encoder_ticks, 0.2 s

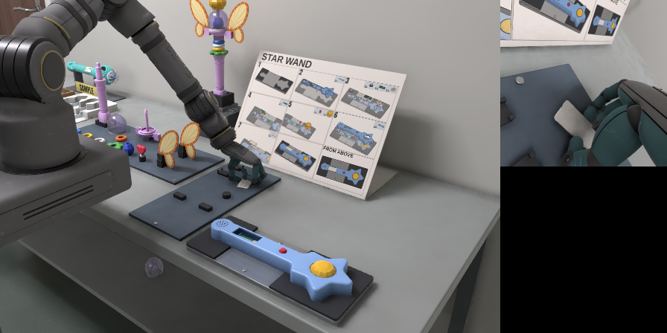R joints -26 62 -35 106 -28 12 108, 475 -134 -2, 0 1 -100, 32 -95 -1, 14, tips 13 20 90, 14 58 91, 5 37 60. Torso joints 574. Base. Camera -319 -774 527, 71 56 -43, 62 -78 0
1756,2756,1652,3251,1727,2184,3280,14,13,20,90,14,58,91,5,37,60,574,0,0,2048

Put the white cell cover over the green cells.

1756,2756,1652,3250,1727,2184,3280,0,14,23,89,15,54,90,5,37,57,574,0,0,2048
